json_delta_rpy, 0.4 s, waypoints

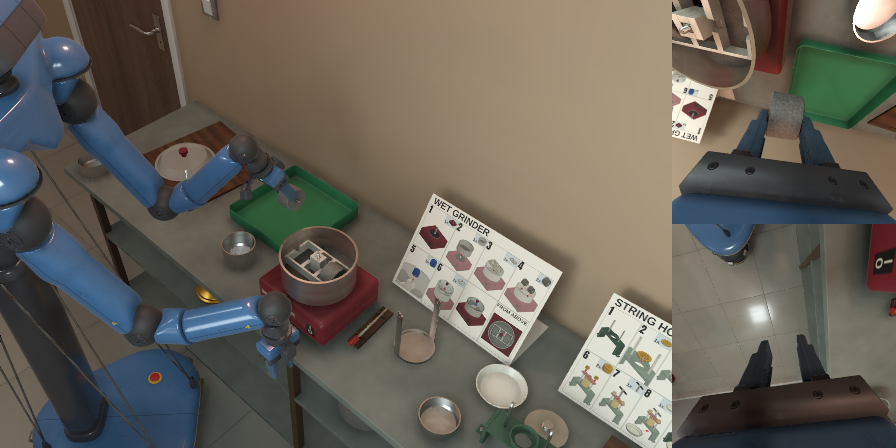R 568 -268 918, 0 0 -100, 73 68 0, 36. L 586 207 1067, 43 23 -87, -64 76 -12, 45. Base. Camera 656 -1190 2278, 4 72 -69, 100 -5 0

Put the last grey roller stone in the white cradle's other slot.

{"right": {"position": {"x": -0.4, "y": 0.0, "z": 0.3}, "rotation": {"roll": 0.1, "pitch": 0.0, "yaw": 0.0}}, "left": {"position": {"x": 32.2, "y": -111.7, "z": -12.3}, "rotation": {"roll": -0.5, "pitch": 2.8, "yaw": 1.5}, "grip": 0.37}}
